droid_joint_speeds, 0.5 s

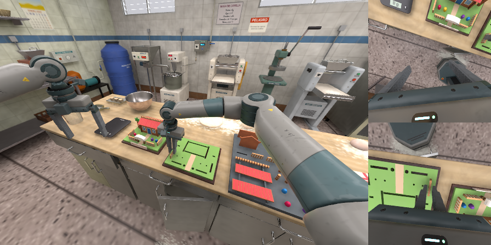R joints 93 12 -101 86 -86 80 -79, 624 17 62, 0 0 -100, 46 89 0, 17. L joints 105 57 -88 102 -79 102 -133, 575 366 252, 0 0 -100, 0 -100 0, 128. Torso joints 751. Base. Camera 145 -5 593, 81 -7 -58, -9 -100 0

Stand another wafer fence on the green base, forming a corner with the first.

[0.23, 0.30, 0.07, 0.25, 0.18, 0.14, 0.36, 0.87, 0.00, 0.00, 0.00, 0.00, 0.00, 0.00, 0.00, 0.00, 0.001, 0.000, 0.000, 0.000]
